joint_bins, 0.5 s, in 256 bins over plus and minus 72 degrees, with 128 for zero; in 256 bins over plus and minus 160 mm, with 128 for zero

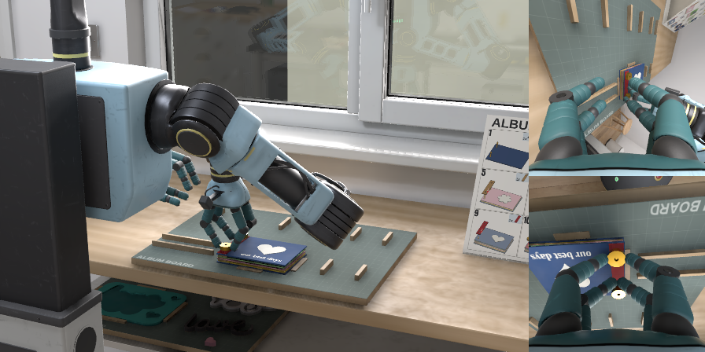R joints 31 41 -52 131 -132 107 161, 346 -136 856, 8 0 -100, 6 100 0, 21, tips 18 -19 131, 19 18 131, -19 8 127, -19 -7 127. L joints 43 47 -58 112 -88 54 -45, 427 13 916, 3 -78 -62, -3 -62 78, 31, tips 19 23 131, 19 -24 131, -19 -24 131, -19 24 131. Torso joints 686. Base. Camera -1130 -886 1513, 87 40 -30, 41 -91 -1

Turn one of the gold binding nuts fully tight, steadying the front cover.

128 128 128 128 128 128 128 72 128 123 128 128 132 128 128 139 131 128 117 131 128 128 128 128 128 128 128 71 128 128 128 128 128 128 128 128 128 128 128 128 128 128 128 128
